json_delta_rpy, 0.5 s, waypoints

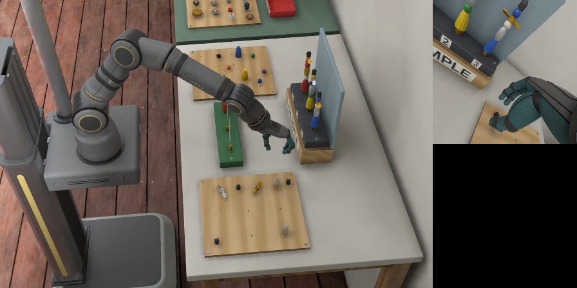R 583 -154 100, -1 0 -100, 97 -26 -1, 33, tips 13 16 105, 20 62 105, 5 61 105. Base. Camera 360 -1191 1286, 3 67 -74, 100 -8 -3

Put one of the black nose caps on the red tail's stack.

{"arm": {"position": {"x": 26.7, "y": -52.5, "z": -48.5}, "rotation": {"roll": -0.5, "pitch": -0.4, "yaw": -15.4}, "thumb": {"thumb_x": 0.2, "thumb_y": 0.0, "thumb_z": 0.0}, "index": {"index_x": 0.0, "index_y": 0.7, "index_z": 0.0}, "middle": {"middle_x": 0.0, "middle_y": 0.1, "middle_z": 0.0}}, "base": {"forward": -0.1, "left": -0.1, "turn_left": 0.0}}
